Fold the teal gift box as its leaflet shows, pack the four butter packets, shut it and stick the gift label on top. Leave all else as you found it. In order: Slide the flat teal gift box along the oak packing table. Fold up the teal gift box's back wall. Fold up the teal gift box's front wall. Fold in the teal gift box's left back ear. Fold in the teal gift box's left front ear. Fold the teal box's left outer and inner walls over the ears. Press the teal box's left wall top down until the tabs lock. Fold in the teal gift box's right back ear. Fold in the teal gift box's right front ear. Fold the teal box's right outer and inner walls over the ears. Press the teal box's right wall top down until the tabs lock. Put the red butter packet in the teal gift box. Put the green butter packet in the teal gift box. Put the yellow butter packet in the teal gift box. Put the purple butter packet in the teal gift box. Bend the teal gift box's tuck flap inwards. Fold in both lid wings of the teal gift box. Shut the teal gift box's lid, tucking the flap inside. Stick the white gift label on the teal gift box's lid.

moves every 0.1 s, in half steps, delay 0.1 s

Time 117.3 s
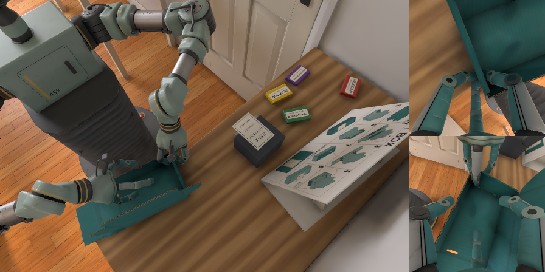C564 R438679302562571535541509409092t500446646i547527646m454527646e334656274 L463693322495593465418476448005t500517646i507497645m496495645e486630409

R497494500501502498500t500502500i497498500m502499500
R497488500500502497500t500505500i495497500m504497500
R498484499500502494500t500505500
R500482500498504493500t500505500i495497500m504498500
R500482500498504493500t500505500i496497500m505498500
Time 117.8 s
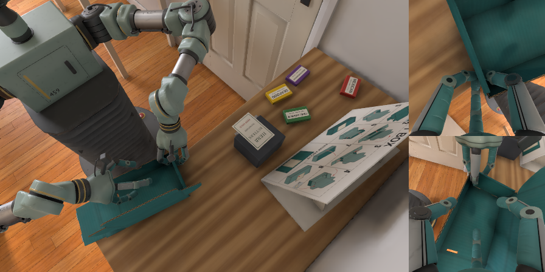C564 R438678302563569534540509409083t500450646i542524646m457524646e333656274 L463693322495593465418476448005t500517646i507497645m496495645e486630409

R498484499498504493500t500505500i496497500m505498500
R498484499t500505500i496498500m504498500
R498484499500504494500t500505500i496498500m504497500
R500482500500504494500t500505500i496498500m504497500
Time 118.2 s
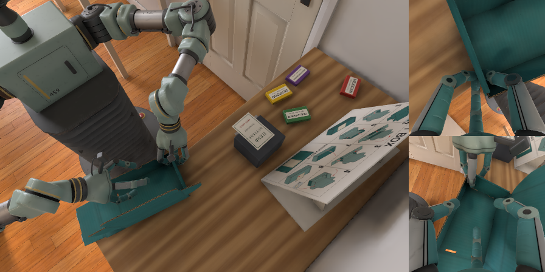C564 R438675302566567532538507408072t500456646i538522646m462522647e332656274 L463693322495593465418476448005t500517646i507497645m496495645e486630409

R500484500498504493500t500504500i496498500m504497500
R510488501t500504500i496498500m504498500
R523492501498502496500t500504500i496498500m504498500
R533494502498502496500t500504500i496498500m504498500
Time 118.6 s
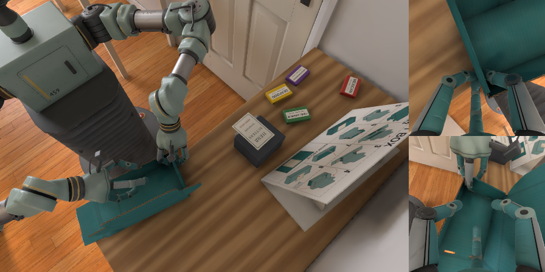C564 R439673301569565530536505407060t500462646i533519646m467519647e332656274 L462693322495593465418476448005t500517646i507497645m496495645e486630409

R534496503500502494500t500504500i496498500m504498500
R534496503500502494500t500504500i496498500m504498500
R534496503500504494500t500504500i496498500m504498500
R536496504t500504500i496498500m504498500
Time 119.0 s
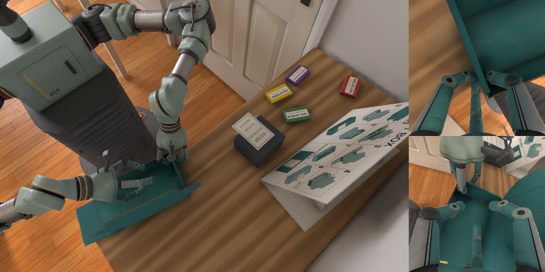C564 R446673301571563529536503407050t500467646i529517646m471517647e337656275 L462693322495593465418476448005t500517646i507497645m496495645e486630409

R536496502498504496500t500504500i496498500m504497500
R536496502498502496500t500504500i496498500m504497500
R536496502498502496500t500504500i496498500m504497500
R534496503498502496500t500504500i496498500m504498500
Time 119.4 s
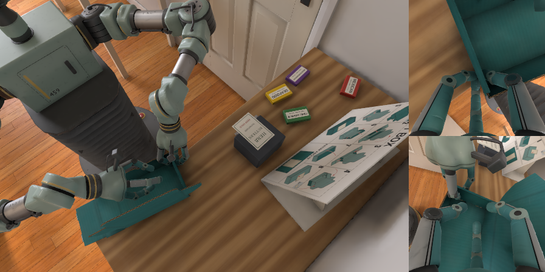C564 R451672301573562528534502406041t500472646i525515646m475514647e341656276 L462693322495593465418476448005t500517646i507497645m496495645e486630409

R534498503500502494500t500504500i496498500m504498500
R534498503500504494500t500504500i496498500m504498500
R534498503t500504500i496497500m504498500
R533500505498502496500t500504500i496497500m504498500
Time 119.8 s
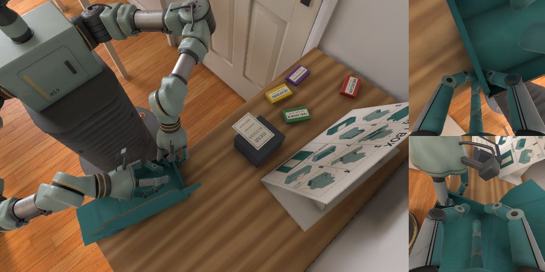C564 R457672302575560527533501406031t500477646i520512646m479512647e346657277 L462693322495593465418476448005t500517646i507497645m496495645e486630409

R533504507t500504500i496497500m504498500
R532510509t500504500i496498500m504498500
R532510512t500504500i496498500m504497500
R531510510t500504500i496498500m504497500
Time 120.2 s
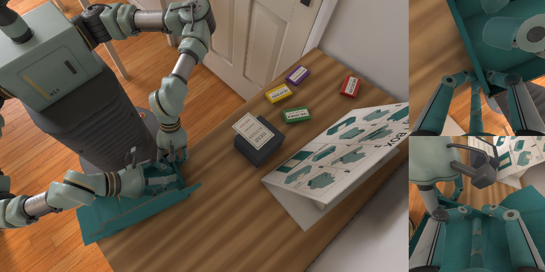C564 R464674303576560526532500405019t500482646i515509646m484509647e352657280 L463693322495593465418476448005t500517646i507497645m496495645e486630409

R531510510t500504500i496498500m505497500
R531512510t500504500i496497500m505498500
R529510509t500504500i496497500m505498500
R520506507t500504500i496497500m505497500
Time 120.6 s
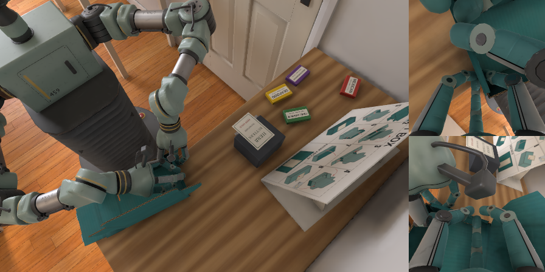C564 R469676304576560526533500405009t500487646i511506647m490506647e357658282 L463693322494593465418476448005t500517646i507497645m496495645e486630409

Rt500504500i496498500m505497500
Rt500504501i495498500m505497500
Rt500504501i495498500
Rt500505500i496498500m503498499
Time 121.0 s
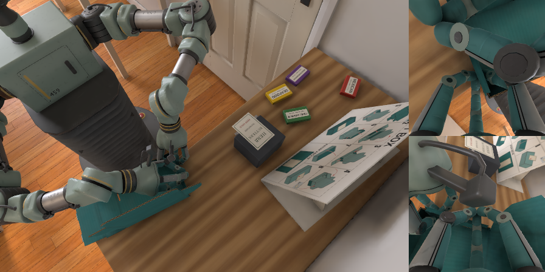C564 R471677305576560526532500405001t500491647i507504648m493504648e358658283 L463693322494593465418475448005t500517646i507497645m496495645e486630409

Rt500505497i493496496m508495495
R497504500t500505497i493496496m508495496
R496516499t500505497i493496496
R491526498
R491532498m507496496 L497498503
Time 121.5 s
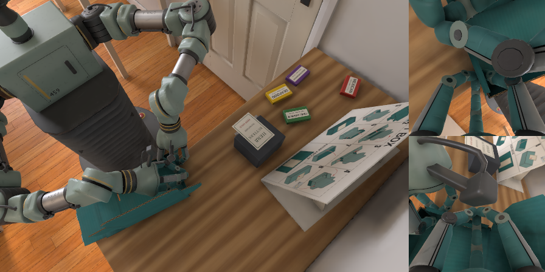C564 R471678304576560526532500405000t500492647i506503647m494503648e357660282 L463693322494593465418475448005t500517646i507497645m496495645e486630409

R490536497 L497500503
R490544497i493497496 L497502503
R491546495t500505498m502496498
R494538498i489498495m497496500 L499502502
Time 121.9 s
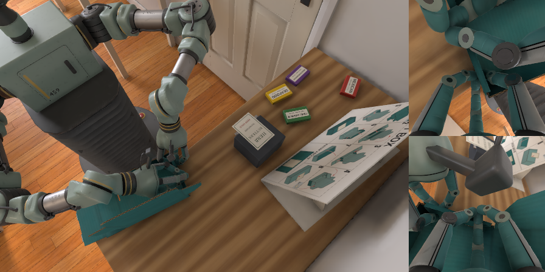C564 R470681304577559526533499405002t500492647i514501649m505503643e356662282 L463693322495593464418476448005t500518646i508497645m497495644e486630410

Rt500508496i480496491m498494499
Rt500518489i467490480m508488490
Rt500527481i457485466m518483479
Rt500526481i458486466m518482479
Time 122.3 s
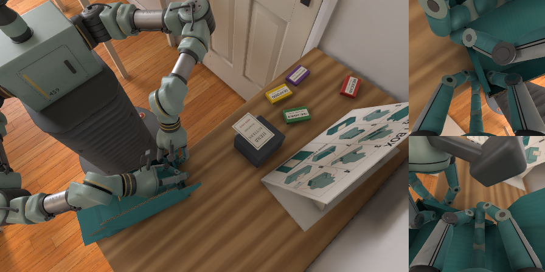C564 R469682304577558526532499405004t500494646i515497649m508502641e356663282 L463693322495593464418475448005t500518646i508497645m497496644e486631410

Ri462493471
R495522490t500518486i468500477m511482484 Lt500485493i483507489m513510490
R492524488t500517488i470502480 Lt500477487i474512479m522515480
R490526487t500511492i474504486m504485491 Lt500474484i471514475m525517475
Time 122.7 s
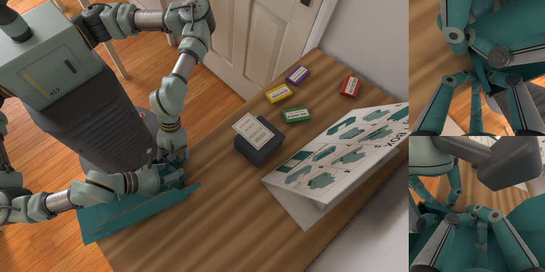C564 R470683306577559526533499406009t500504641i505484641m516504636e356663283 L463693322495593464418475448005t500518646i508498645m497496644e486631409

R489528485t500491505i498518505m480498510 L499504502t500473484i470514475m526517475
R489530485 L499506502
R489534485 L497510503m525517476
R489536488t500494504 L499512502
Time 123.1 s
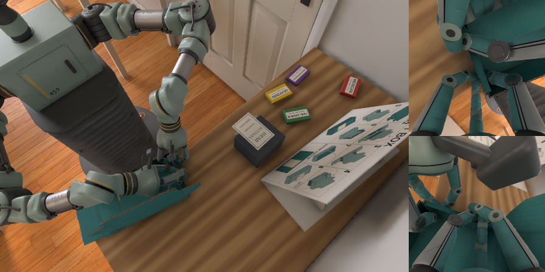C564 R470683305577558526533499406007t500502643i509487644m515504638e356664282 L463693322495593464418475448004t500518646i508498644m498496644e486631409

Rt500495503
hold
R489538491
hold
hold
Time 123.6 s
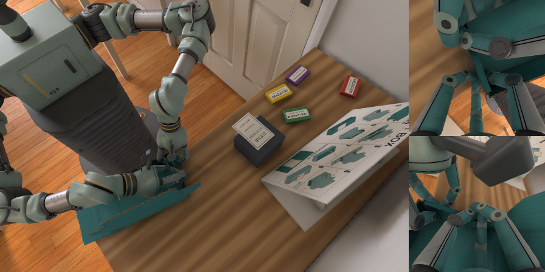C564 R470683305578558526533498406004t500501644i511489645m513505639e356664282 L463693322495593464418475448004t500518646i508498644m498497643e486631409

L497504500t500476486i473513478m522515479
L497498500t500479489i477511483m519513484
Lt500482491i480509486m516511487
Lt500484492i482508488m513510489
Lt500486493i484507490m512509491
Lt500487494i485506491m511509492
Li486506492m510508493
Lt500488495i486505492m509508493
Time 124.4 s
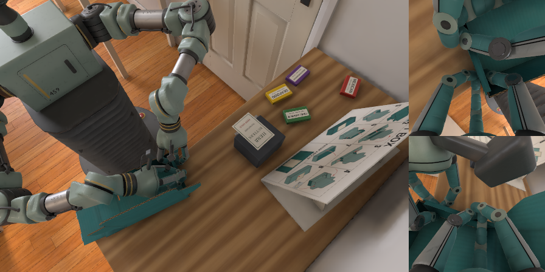C564 R470683304578558526533498406004t500501644i511489646m513505639e356664282 L463693322495593465418475448005t500518646i508498645m498496644e486631409

R491528492 Li487505493
R492510493 Lm509507493
R497492495 Lm508507494
R498474496 Lt500489495
R498468499493494496500
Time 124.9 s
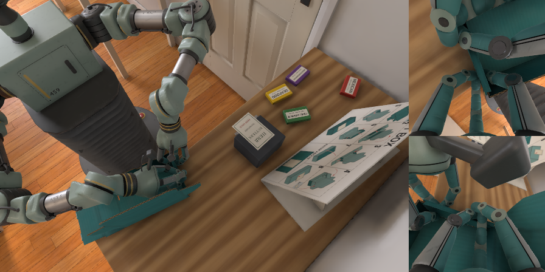C564 R470682304576559526532500405003t500499645i512490646m511505640e356663282 L463693322494593465418475448005t500518646i508498645m497496644e486631409

R497470500479480485500e497504500 Li488504493
R496480502465470473500e489518498
R494490498459464468500
R494494495456462465500i492510500
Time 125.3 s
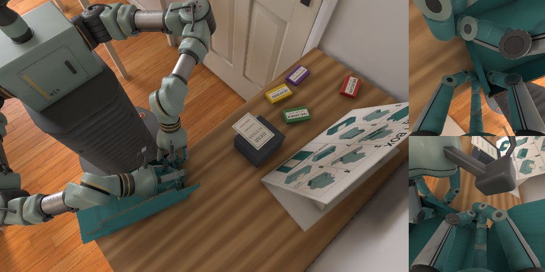C564 R470678304578556527542485410002t500499645i512492647m510506641e355662282 L463693322494593465418475448005t500518646i508498645m497496644e486630409

R494496495456460465500t500509495i477502490m500488497
R493502496464466469500t500511493i474500487m504487494
R494512498t500509494i476501489m502488496
R494520498t500505497i482504493m496490500
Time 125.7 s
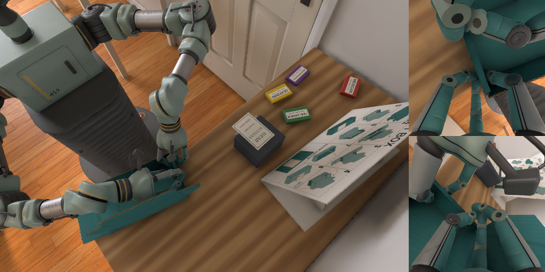C564 R469678303582548532554457427001t500500645i510491646m511506640e352665281 L463693322495593465418475448005t500518646i508498645m497496644e486630410

R493524499497498497500t500502499i485505496m493492502
R493526499t500499500i490508498m489495504
R493526499t500497501i492509500m486496505
R493530499i493509500m486496506
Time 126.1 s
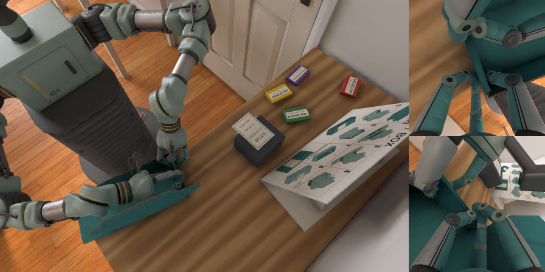C564 R468681303583545533554453430001t500500644i511492647m510507640e351669281 L462693322495593465418475448005t500518646i508498645m497496644e486630410

Rt500500499i487505497m492493503
Rt500507495i477499489m500488496
R494528498t500511492i471495482m506484490
Rt500513490i469494479m508483488
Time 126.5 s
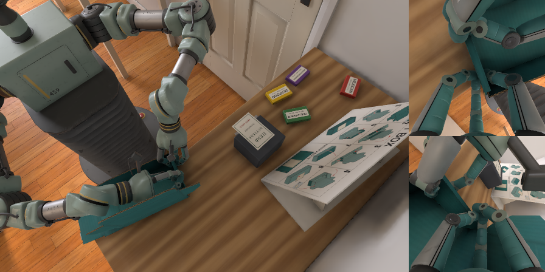C564 R468681303583545533553453430002t500502643i510492646m511507639e351670281 L463693322495593465418475448005t500519646i508498645m497496644e486631409

Rt500513491i470494479m508482488
Rt500518487i464491471m516477481 Lt500486494i484506491m511509492
R495528493 L499500502t500478488i475511481m520514482
R497532495i463492471m514477483 L499502502t500474484i470514475m525517476
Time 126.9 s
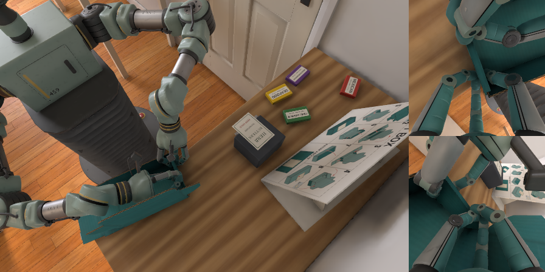C564 R468682303583545533553453430009t500506641i507489644m516507637e350670281 L462693322495593465418476448005t500518646i508498645m498496644e486631409

R496536499t500514489i463494472m512477483 L499504502t500473484i470515475
R493540499 L499506502m525517476
R493540499t500514489m511477482
Ri462495472
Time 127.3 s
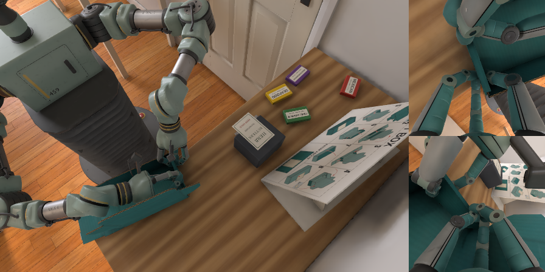C564 R468682303583544533553453429012t500508640i508488644m518507637e350671282 L463693322495593464418476448004t500518646i508498645m498497644e486631409

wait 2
R493544499 L499508502
R493548499
R493550499 L499510502
R493554499 L499512502
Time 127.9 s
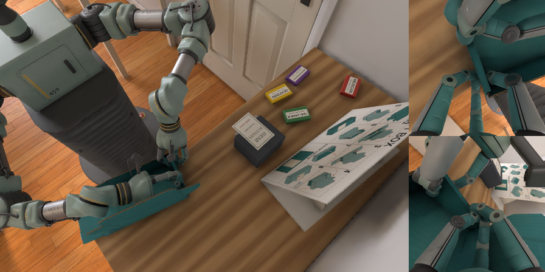C564 R468682303584544533553453429013t500509640i509488645m519507637e350671282 L463693322495593464418476448004t500518646i508498645m499497643e486631409

R493554499i461494470
hold
hold
R497540500 L499508502
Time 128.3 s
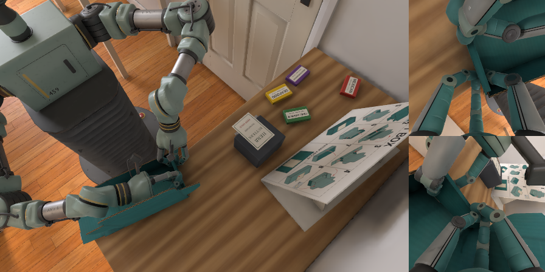C564 R468683303584543533552453429014t500510640i510489645m519508637e350672282 L463693322495593464418476448004t500518646i508498645m499497643e486631409

R499528502 L499502502
R502516501 L499500502
R502506501 L497496503
R498506506498494506500 L492496506502494501500
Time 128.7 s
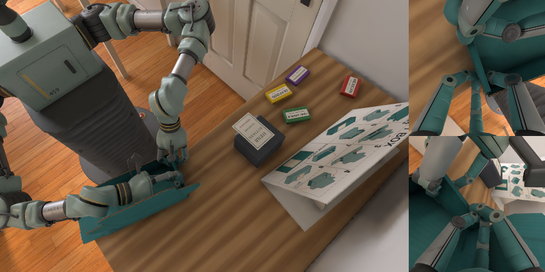C564 R468682303583544533553454429014t500510640i507488644m519507637e350671282 L463693322495593465419476447004t500518646i508498645m499497643e486631409

R492510509496488505500i464496473m510476482 L485496511502488501500
R488512514497482503500t500512490i465496473 L477496514500484500500
R487512518497480503500 L474496518500482500500
R489514519499480502500t500512490 L474496518499482502500i469514474
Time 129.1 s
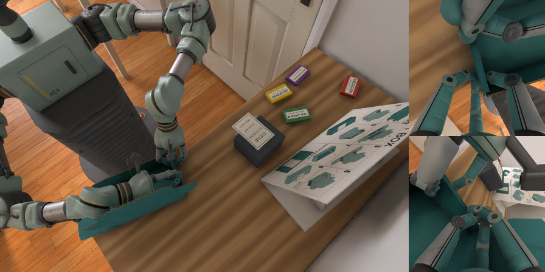C564 R468681304580546538558454433015t500510640i504486642m520506636e351669282 L461693323497594465422476442004t500517646i509498645m499496643e486630409

R491514516499482502500e510498503 L476496516499480502500
R492514512t500507494i471500482m503480490 L477496514499480502500
R495514506t500502498i479503489m496484497 L475496513502482501500
Rt500496502i486508496m489488504 L481496510502488501500
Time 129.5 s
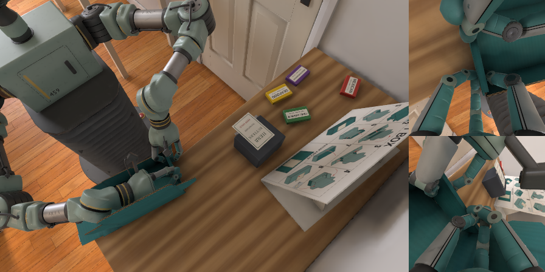C564 R466681307576546546564454439016t500510639i504485643m521506636e352668282 L457693325502593464430475433004t500517646i509499645m500496643e486629409

Rt500491505i493512500m482492509
Rt500495503i487509496m488489505
Rt500505496i475502485m500483494
Rt500513489i465496473m509477482
Ri465497473m510477481
